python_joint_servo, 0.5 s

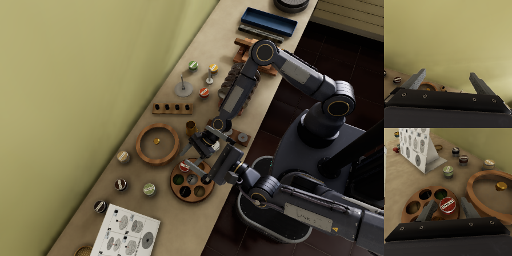R joints -7 72 33 93 27 -14 95, 507 216 91, 37 73 -58, 89 -46 0, 65. L joints 3 -27 -7 138 -56 -21 -127, 417 251 438, 98 -20 -8, -15 -90 41, 110. Torso joints 539. Base. Camera 270 485 1138, 25 -36 -90, -88 -46 -6
right.servo_j([-0.128, 1.263, 0.569, 1.620, 0.469, -0.249, 1.656])
right.gripper.move(0.065)
left.servo_j([0.044, -0.463, -0.118, 2.405, -0.985, -0.363, -2.210])
left.gripper.move(0.110)
torso.move(0.539)
base.move(0.000, 0.000, 0.000)

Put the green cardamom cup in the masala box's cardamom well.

right.servo_j([-0.028, 0.976, 0.515, 1.730, 0.575, -0.105, 1.659])
left.servo_j([0.044, -0.462, -0.117, 2.404, -0.985, -0.362, -2.209])
